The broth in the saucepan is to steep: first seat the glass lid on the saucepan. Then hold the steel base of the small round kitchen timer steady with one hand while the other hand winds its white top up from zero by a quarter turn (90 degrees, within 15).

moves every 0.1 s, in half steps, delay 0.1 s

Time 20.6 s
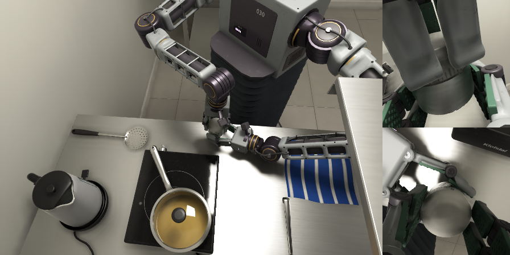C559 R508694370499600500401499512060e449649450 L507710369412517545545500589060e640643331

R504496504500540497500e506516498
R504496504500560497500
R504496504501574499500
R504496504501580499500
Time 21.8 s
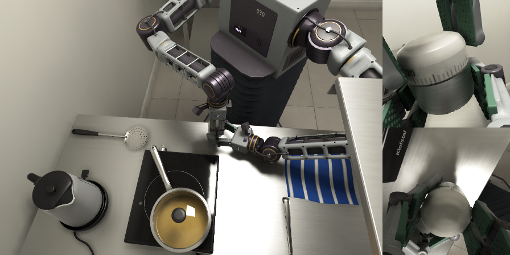C559 R508694370499600500505500600060e450652450 L507710369412517545545499589060e640643331

R505496503500518497500
hold
hold
L500496503500500500500
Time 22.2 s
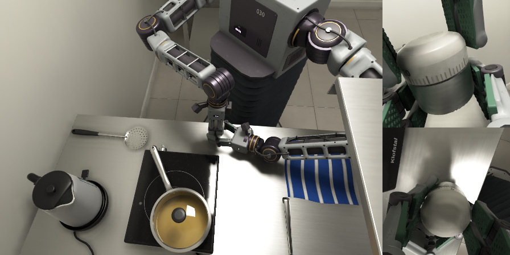C559 R508694370500600500513500599060e450652450 L507710369412517545545499589060e640643331

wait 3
L500498503
hold
hold
L500496503
hold
L500496503500500500520
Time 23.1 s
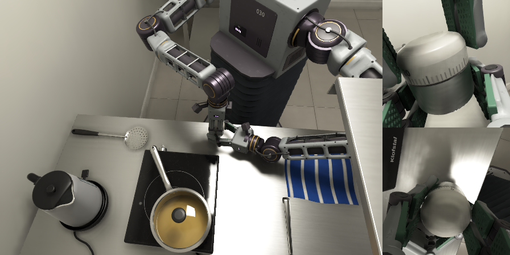C559 R509694370500600500513500599060e450652450 L507710369412517545546499589060e640643331

hold
R500496503500500500500
hold
L506496500499500501510
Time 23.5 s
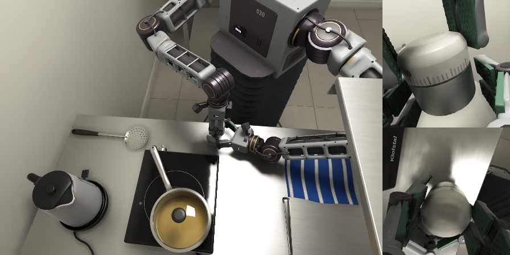C559 R509694370500600500513500599060e450652450 L507710369412517545546499589080e640643331

L519492491497498500500
L538488480
L560486471
R500498503 L574480466
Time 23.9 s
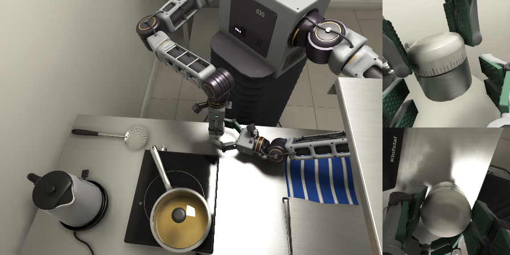C559 R509694370500600500513500599060e450652450 L514708365412518544545500589090e645641334

R496504501 L576468465
R492516499 L571458466
R492532499 L564452470
R494540500 L551452476
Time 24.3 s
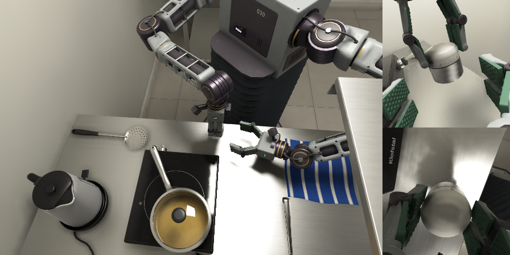C559 R508698370500600500513500599060e450653451 L530701357412518544545500590090e659633346

R499534501 L531458486
R500524503 L514468495501500501500
R500516503 L506480500
R500508503 L503488500
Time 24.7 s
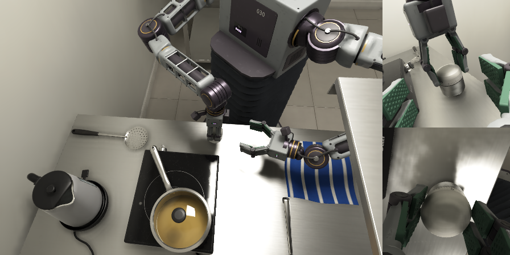C559 R507705369500600500513500599060e450656452 L536694354412517544545500590090e666627354

hold
L500496503
hold
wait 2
R503498503500500500520
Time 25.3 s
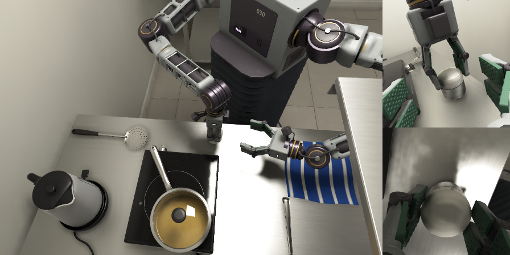C559 R507706369500600500513500599060e450657452 L536693354412517544545500589090e666626355

hold
hold
hold
R500494503500500500515
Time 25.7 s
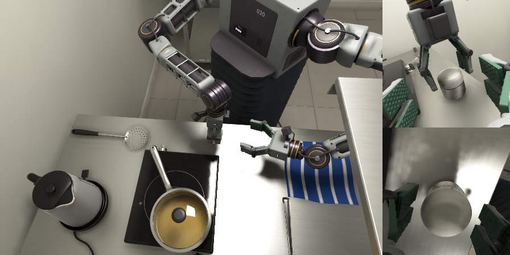C559 R507706369500600500513500599080e450657452 L536693354412517544545500589090e666626355

R500480503
R500458503
R500434506
R501416510
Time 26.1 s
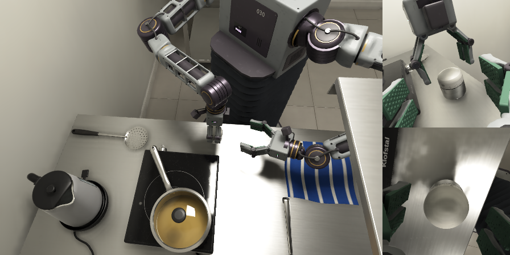C559 R507700369500600500513500599095e450655451 L536693354412517544545500589090e666626355

R500408516e490438495 L501496504
R502408520e487430501
R502424520e490438504
R500446518e493444504
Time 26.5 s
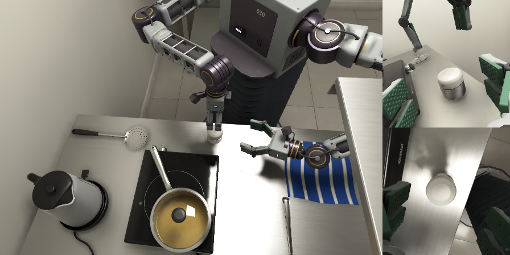C559 R508679373500600500513500599095e447640451 L536693354412517544545500589090e666626355

R501472513e496468504
R500490506
hold
R500498503
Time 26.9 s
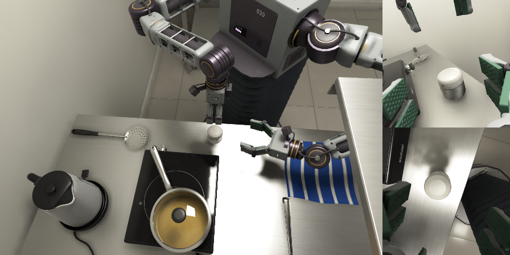C559 R507676374500600500513500599095e447636452 L536693354412517544545500589090e666626355

hold
hold
hold
hold
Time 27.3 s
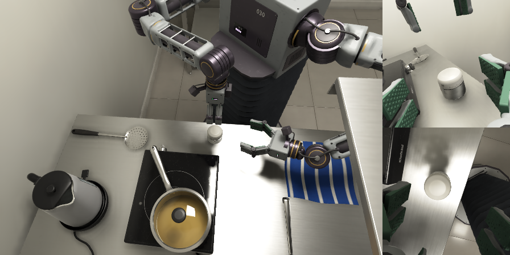C559 R508676374500600500513500599095e447636452 L536693354412517544545500589090e666626355

hold
hold
hold
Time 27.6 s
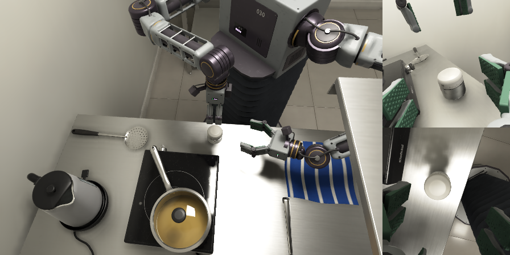C559 R508676374500600500513500599095e447636452 L536693354412517544545500589090e666626355

hold
hold
hold
hold
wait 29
done
